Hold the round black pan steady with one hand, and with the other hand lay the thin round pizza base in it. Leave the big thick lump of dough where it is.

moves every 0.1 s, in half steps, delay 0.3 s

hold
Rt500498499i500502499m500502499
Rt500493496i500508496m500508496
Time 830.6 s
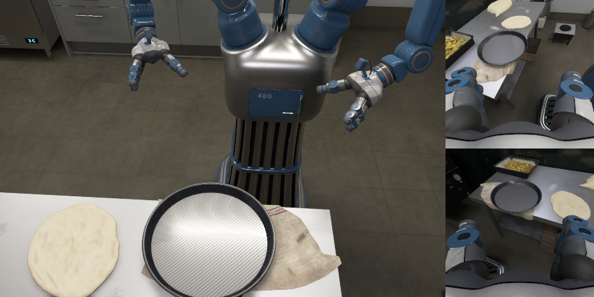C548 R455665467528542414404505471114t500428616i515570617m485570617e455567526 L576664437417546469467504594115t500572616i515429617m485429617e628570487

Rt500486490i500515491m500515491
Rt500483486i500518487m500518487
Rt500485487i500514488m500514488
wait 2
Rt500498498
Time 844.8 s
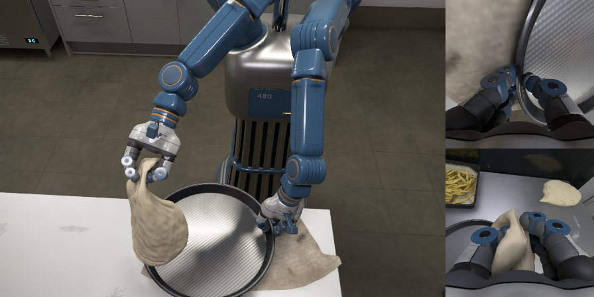C548 R462657371467553421406481526000t500491611i518509614m481515614e528593464 L534722380470595487407468483000t500513616i515491620m485491620e557628452

R556540488501490498500
R533566504507498499500
R518582525512500498500m504489494
R511586541513500499500i497489492
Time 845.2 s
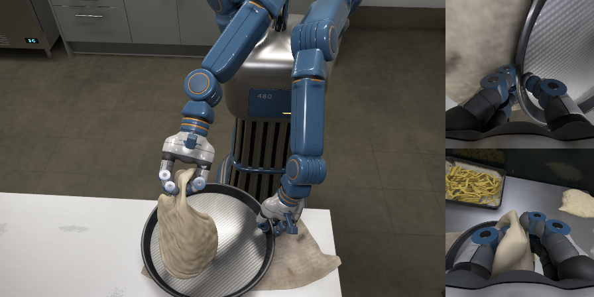C548 R482659364480553418402482512000t500491611i518509614m481515614e533594465 L534722380470595487407468483000t500513616i515491620m485491620e557628452

R511586554515502500500
R512582561518502499500t500510493i497489493
R511582565519502497500i497490493m504490494e499504497
R511580565520502497500e489498496
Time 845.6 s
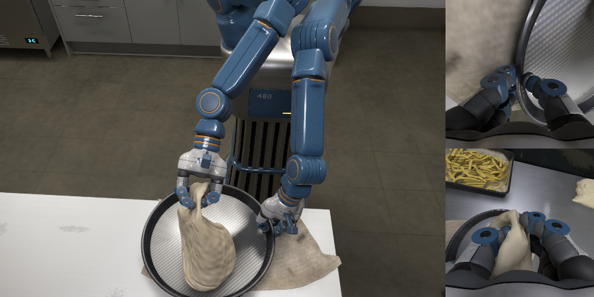C548 R488676368481559422402482510000t500491611i518508614m481515614e538603463 L534722380470595487407468483000t500513616i515491620m485491620e557628452

R509578564520502499500i497490493m504491495e486500492
R510576562518502499500t500509494i497490494e480502490
R507558548513502499500t500508494i497491494m504492495e480500490
R504540532511502500500m504492495e482502491
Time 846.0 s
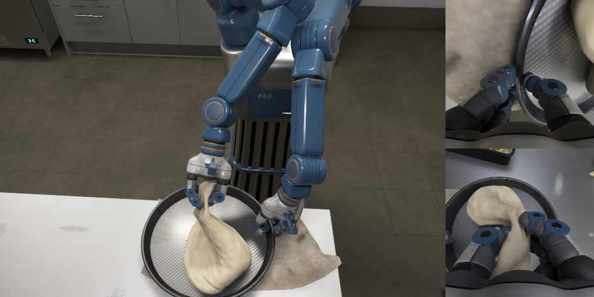C548 R490692380481569430402483509000t500492611i518508614m480514614e540606462 L534722380470595487407468483000t500513616i515491620m485491620e557628452

R502520516t500508495i497491495m504492496e489500496
Rt500507495i497492495
R499500504m504493496
Ri497492496
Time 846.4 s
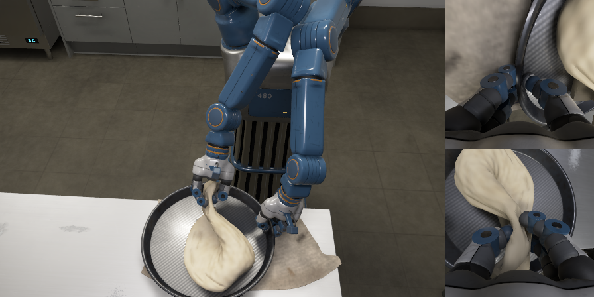C548 R492708392481577439402483509000t500492611i519508614m481514615e537606461 L534722380470595487407468483000t500513616i515491620m485491620e557628451

Rt500506496
hold
R491500505502502501500i497493496m504493496
R482500512502504501500t500506496e497504497
R468500520504508500500i497493496e497502497
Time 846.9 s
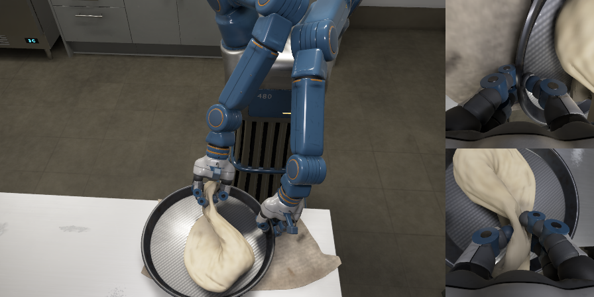C548 R492709393481577439402483509000t500491612i519508615m481515616e536606461 L534722380470595487407468483000t500513616i515491620m485491620e557628452

R459502527504510500500i497493497m503494496
R461508523504510500500t500506496
R472516510506506500500t500505497
R489524496506504500500
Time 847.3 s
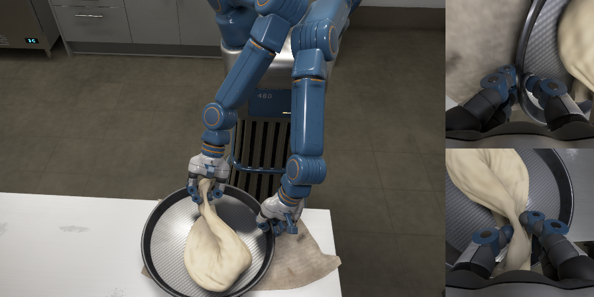C548 R488709396479578442402483513000t500491612i519508615m481515616e536606460 L534722380470595487407468483000t500513616i515491620m485491620e557628452

R500534485506502500500
R506536481506498500500i496494497m503494497
R505530483506498500500
R504524489t500502499i496498499m503496498
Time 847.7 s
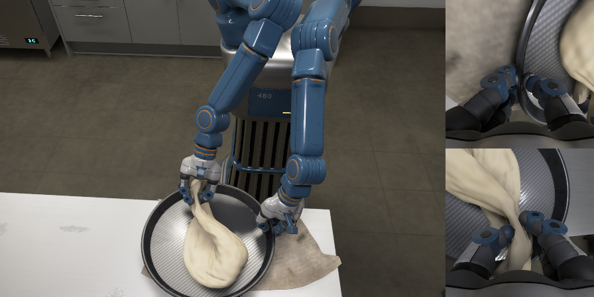C548 R483713397477581446403483516000t500491613i519508616m481516616e532608458 L534722380470595487407468483000t500513616i515491620m485491620e557628451

R505514493t500489503i496510502m503506500
R505510498t500480504i496521503m503515501
Rt500477504i496522502m503517501
Rt500474504i497521500m504516500
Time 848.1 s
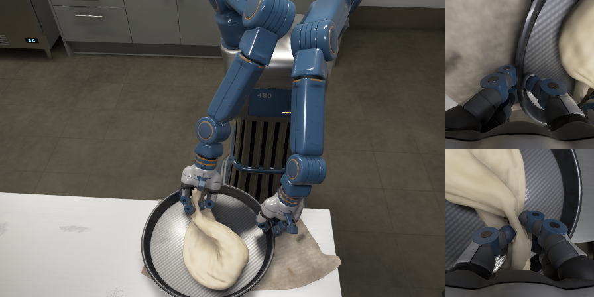C548 R483718394477582448403482515000t500491612i519508616m481517617e529612456 L534722380470595487407468483000t500513616i515491620m485491620e558628451

Rt500471503i499518499
Rt500472502i500510499m501505500
Rt500475501i500505500m500501500
Rt500480501
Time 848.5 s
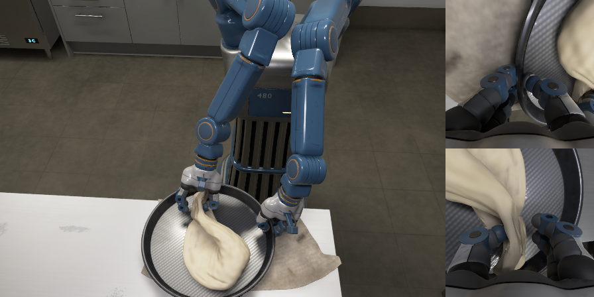C548 R483718394477582448403482515030t500477613i515528618m485532617e529612456 L534722380470595487407468483000t500513616i515491620m485491620e558628451

Rt500483501
Rt500487502
hold
Rt500491503
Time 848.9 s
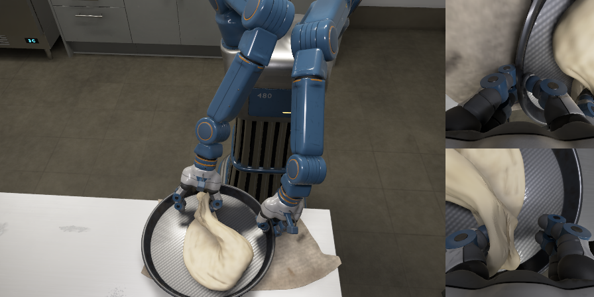C548 R483718394477582448403482515052t500460613i515535617m485535617e528612456 L534722380470595487407468483000t500513616i515491620m485491620e558628451

Rt500493503
Rt500494503
Rt500495502
Rt500495502
Rt500496502
Rt500496502
Rt500494501i500502500m500502500
R503498497503500499500t500488500i500507500m500507500
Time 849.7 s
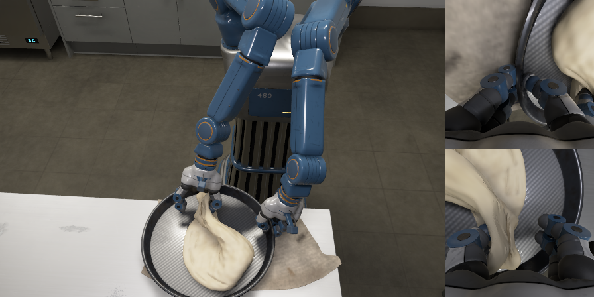C548 R483718394477582448403483515052t500460617i515535617m485535617e528612455 L534722380470595487407468483000t500513616i515491620m485491620e557628451

R503488497t500483499i500511500m500510500 Lt500478483i500521487m500520487
R503468497501502496500t500483498i500509500 Lt500489493i500510495m500510495
R504444500502506494500t500487498 Lt500501500i500501500m500501500
R496432511503508493500 Li500499499m500498499
R483432526504508491500t500501500 Lt500501500i500497498m500497498
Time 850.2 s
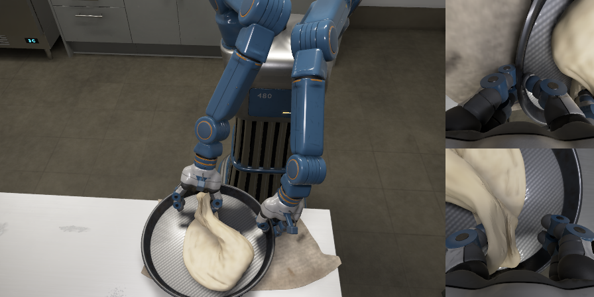C548 R483716394478583449403484515066t500452617i515541617m485541617e526610456 L534722380470595487407468483000t500513616i515491620m485491620e558628451

R473434541504508491500t500508500 Lt500501499i500497496m500499495
R468434554506508490500t500509500 Lt500503499i500497497m500493499
R464434563506508490500t500508500 L504490501t500509499i500487497m500487499
R461434566504508489500 L507478503t500513499i500481498m500482499
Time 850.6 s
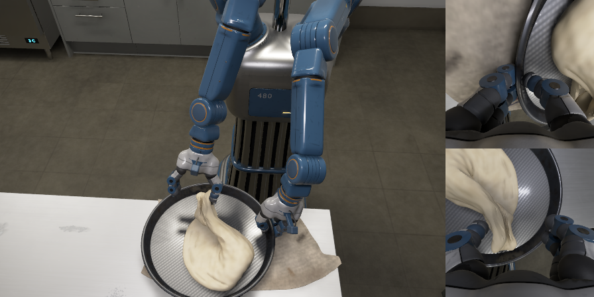C548 R481702397480586452403489521078t500444616i515545617m485545617e516594460 L534722380471595487406469483003t500515617i515489621m485490619e557628452

R462440562504508489500 L512460507i500479498m500486500
R464444557506508491500 L519442512i500488499
R473456545505508493500 L525428519t500504500i500496501
R484472530502504494500 L532422528i500501501e502418522
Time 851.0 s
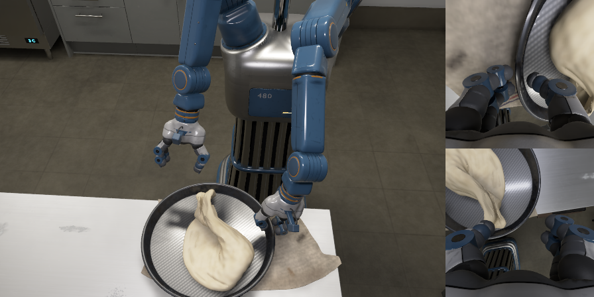C548 R473687411485589457404496526070t500452616i515545617m485545617e499576472 L535719381471595487406469483022t500524616i515479616m485479617e557626452

R492486514501502496500e476492523 L537422532
Re495498507 L536426534
R500498500 L529440529
L520462521
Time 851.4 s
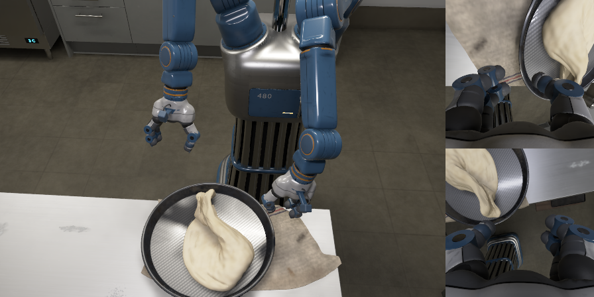C548 R468679419487590459405500530069t500453616i515545617m485545617e483568486 L541703385471595487406469483035t500529616i515471617m485473617e558610455

L510478513
hold
hold
hold
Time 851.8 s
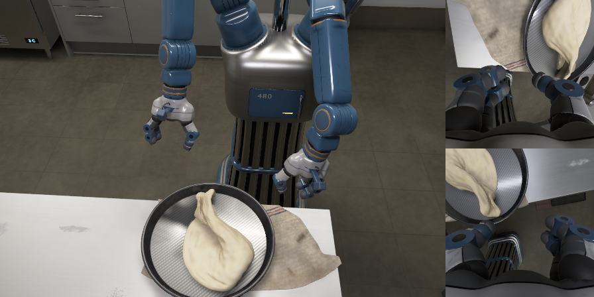C548 R468679419487591460405500531069t500453616i515545617m485545617e482568488 L546691391471595487406469483034t500529616i515472617m485473617e560596461

R501500498t500501500i500499500m500499500 Li500499500
R503504493500496500500t500506500i500494500m500494500 L495508496
R505512483502490501500t500512500i500488500m500488500 L489522489t500496499i500503499m500503499
R510524463503482499500t500512500i500488500m500488500 L480542479t500499500i500501500m500502500
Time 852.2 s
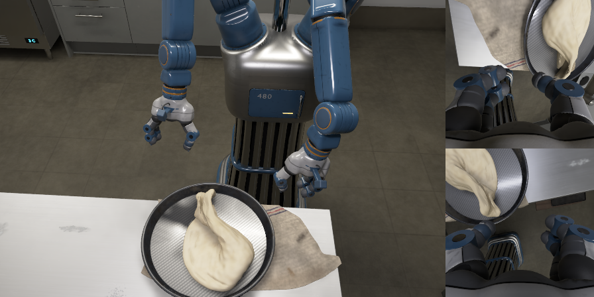C548 R468679419487591460405500531069t500453616i515545617m485545617e482568488 L547691391471595487406469483034t500529616i515472617m485473617e560595461

R515534446503474497500t500512500i500488500m500488500 L473558472t500497499i500502499m500502499
R518540434503468497500t500512500i500488500m500488500 L465570469t500492497i500506498m500507498
R520542428503466497500t500512500i500488500m500488500 L465570469t500497501i500503501m500503501
R522542429505466498500t500512500i500488500m500488500 L475560477t500498501m500503501
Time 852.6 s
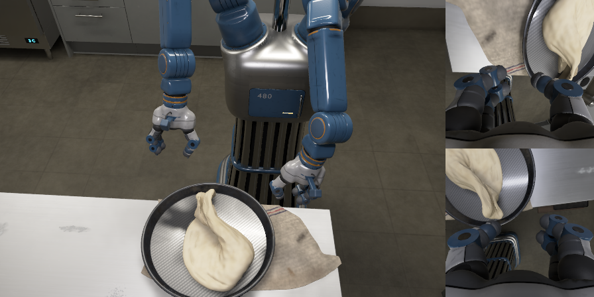C548 R470683413492591460402500521050t500463616i515536617m485536617e478572484 L543698388471595488406469483032t500528615i515473617m485474617e559600459

R522544429505464498500t500504499i500497499m500497499 L482548486t500499502i500502502m500502501
R523544427503464497500t500510496i500491497m500491497 L484544491i500504501
R520544428503464497500t500504500i500495500m500495500e481600456 L485542494t500496499i500503499m500503499
R521542433503466497500t500505498i500496498m500495498e497596458 L491534496t500499500i500503500m500501500
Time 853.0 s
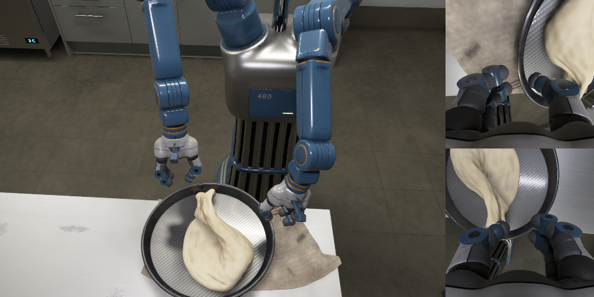C548 R474693397504593463400502495025t500476616i515524618m485524618e466588475 L537712382471595488406470483025t500524615i515476617m485477617e557617453

R519540441501470496500t500510495i500491496m500491496 L493524497t500496498i500504498m500503499
R512546460501480498500t500500501i500498500m500499500 L496512499t500491495i500509496m500508496
R507552477500490500500t500503499i500496499m500496499 Lt500496500i500504500m500504500
R506552491t500495504i500503503m500503503 Lt500498502i500503501
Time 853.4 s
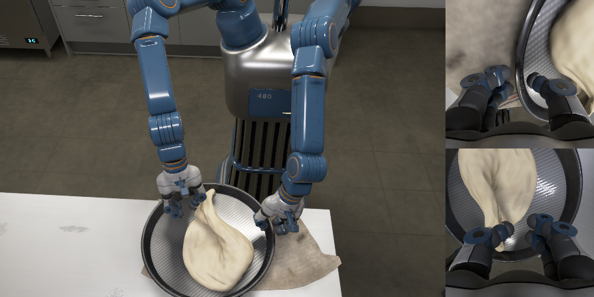C548 R479703381515594469405505469015t500481614i515519616m485518616e461610466 L534721380471595488406469483020t500522615i515479617m485479617e557626452

R509548499497498501500t500501500i501500500m499500500 Li500501502m500501502
R517534507t500507496i500495497m500495497 Lt500498502i500503501m500503501
R527520513500500500500t500501500i500500501m499500500 Lt500496501i500505502m500504501
R533510515t500496503i500502502m500502502 Lt500495500i500506503m500506503
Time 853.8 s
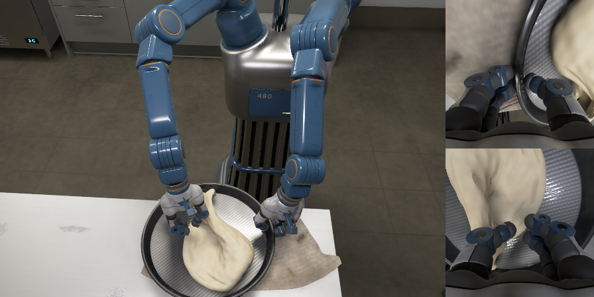C548 R480714377518594471408506462010t500483614i515516616m485516616e463625461 L534722380471595487406469483011t500517615i515483617m485483617e557628452

R533508515t500493504 Lt500494499i500507501m500506502
R525510512t500493504 Lt500499499i500508499m500507500
R516514509t500491503i500504501m500504501 Lm500507498
Rt500490502i500504500m500505500 Lt500495498i500505498m500505498
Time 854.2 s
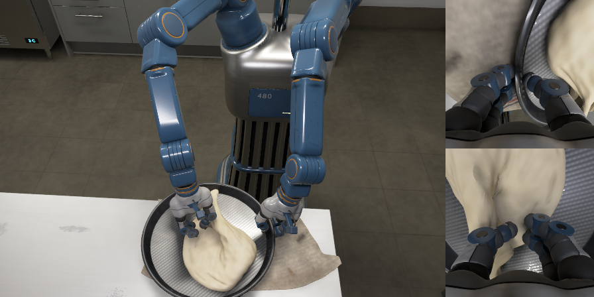C548 R486718379518594471408506462008t500485614i515516617m485516616e465626460 L534722380471595487406469483006t500514617i515486621m485486620e557628452

Rt500490502m500506500 Lt500486492i500512493m500511494
R506508502t500491501 Lt500479484i500519487m500518488
Rt500492501i500503500m499506501 Lt500478482i500521485m500520486
Rt500491500i500504500m499508501 Li500520486
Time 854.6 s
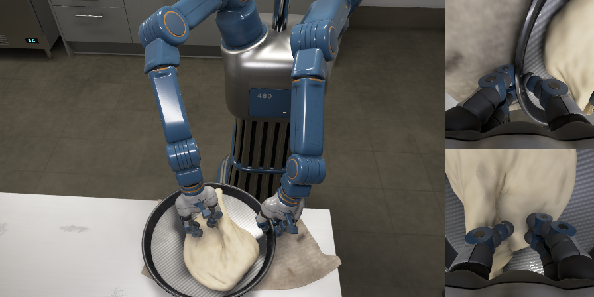C548 R489719380518594471408506462017t500479616i515519617m485519617e466625459 L534722380471595487406469483001t500514616i515489621m485490620e557628452

Rt500491500i500504500m499508501 Li500519487m500518487
Rt500493500m499508501
Rt500492500i500505500m499510501 Li500518488
R503506503t500493500m499510501
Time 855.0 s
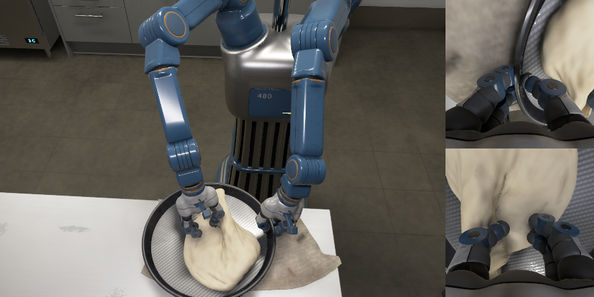C548 R489720380518594471408506462027t500473616i515522617m485523616e466625459 L534722380470595487407469483000t500511615i515492619m485492619e557628451

R507506505t500491500i500506500m499512501
R509504506t500491500i500506500m499512501
R509504506t500491500i500507500m499513501
R507504505t500491500i500506500m499513501
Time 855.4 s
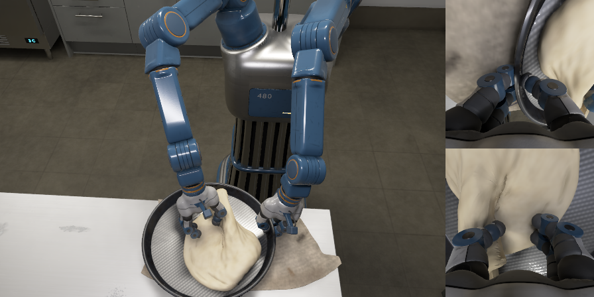C548 R490720381518594471408506462037t500467615i515526617m485528616e466625459 L534722380470595487407469483000t500511615i515491619m485492619e558628451

R507504505t500490500i500507500m499514501
R507504505t500490500i500506500m499514500
R506504507t500490500i500507500m499514500
R506506507t500489500i500507500m499514500
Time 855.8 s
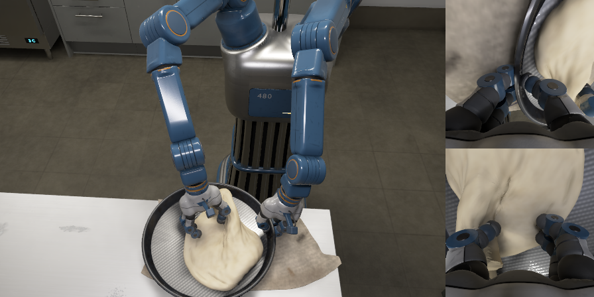C548 R491720381518594471408506462052t500460615i515533617m485537616e467624459 L534722380470595487407469483000t500511615i515491619m485492618e558628451

R509506506t500489500i500506500m499513500e510494497
R509504506t500488500i500507500m500514500
R509504506499500502500t500489500m500513500
R506504507t500488499i500507500m500514499
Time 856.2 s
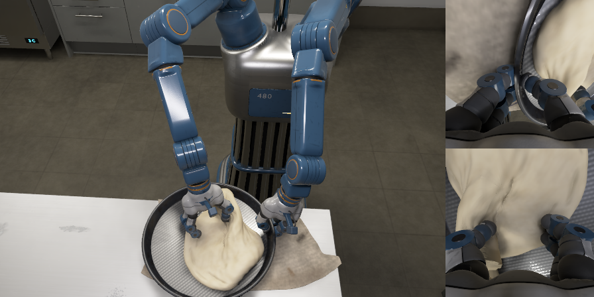C548 R493720382518594470408506462066t500454615i515540617m485545616e467623459 L534722380470595487407469483000t500511615i515491619m485492618e558628451

R509504506t500489499
R509504506t500487498i500507500m499513498
R509504506
R509502506500498500500t500486498i500508500m499513498
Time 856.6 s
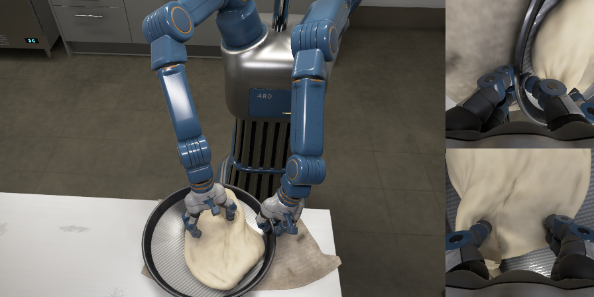C548 R494720382517594470407505462080t500447615i515546617m485553617e469621458 L534722380470595487407469483000t500511615i515491619m485492618e558628451

R508502507t500489498i500505500m499510498
R508502507t500486498i500508500m499512498
R510502506499500502500i500505500m499509498
R510502506t500486497i500508500m499512498
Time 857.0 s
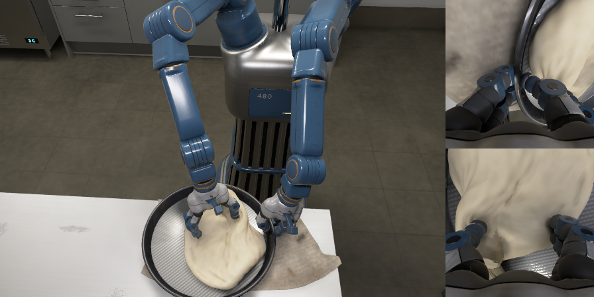C548 R496720383517594470408504462094t500440615i515553618m485561616e470621458 L534722380470595487407469483000t500511615i515491619m485492618e558628451

R510502506m499509498
R510502506t500487495i500508500m500511497
R510502506t500488495
R512502507t500487493i500507500m500510497
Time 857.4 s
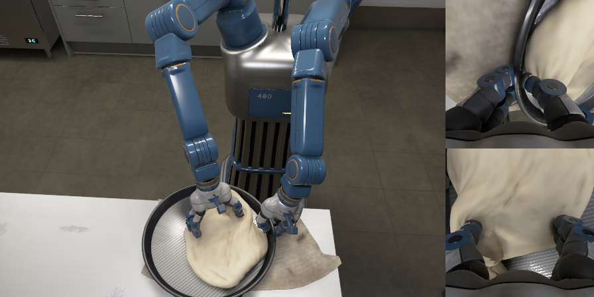C548 R497720384516594469407503462108t500433616i515560618m485568616e471619457 L534722380470595487407469483000t500511615i515491619m485492619e558628451

R512500507t500490494m500507498
R512500507t500492494i500503500
R512500507t500494496i500501500m500501500
R515500506500498500500t500496497m500498501
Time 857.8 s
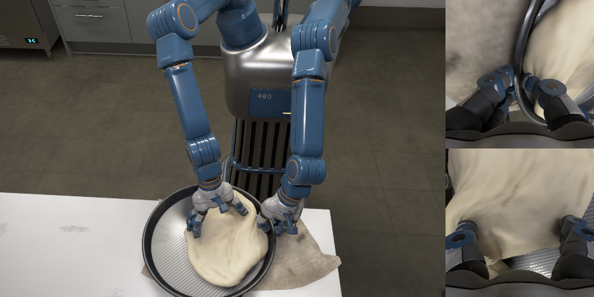C548 R499720384516594469407503462114t500426614i515568618m485576614e472619457 L534722380470595487407469483000t500511615i515491619m485492619e558628451

R515498506t500498499m500496502
Rt500499500m500495503
R507500505t500501501m500495503
Rt500502501m500494503
